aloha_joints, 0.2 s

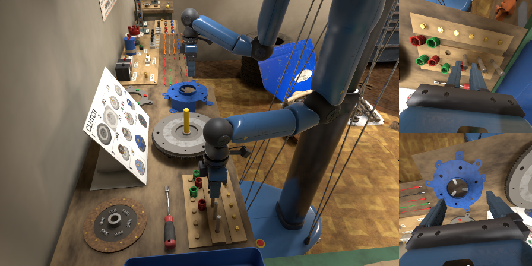R joints 22 -1 114 0 -113 -22, 394 -342 200, 0 0 -100, 0 100 0, 94. L joints 15 -8 104 0 -96 -13, 373 293 102, 0 0 -100, -3 100 0, 24. Torso joints 832. Base. Camera 478 809 742, -9 -78 -63, -99 10 1
[0.260, -0.148, 1.816, -0.001, -1.669, -0.234, 0.25, 0.383, -0.014, 1.989, 0.000, -1.975, -0.383, 1.00, 0.832, 0.000, 0.000, 0.000]

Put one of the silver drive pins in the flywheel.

[0.259, -0.147, 1.777, 0.000, -1.630, -0.233, 0.25, 0.383, -0.014, 1.989, 0.000, -1.975, -0.383, 1.00, 0.832, 0.000, 0.000, 0.000]
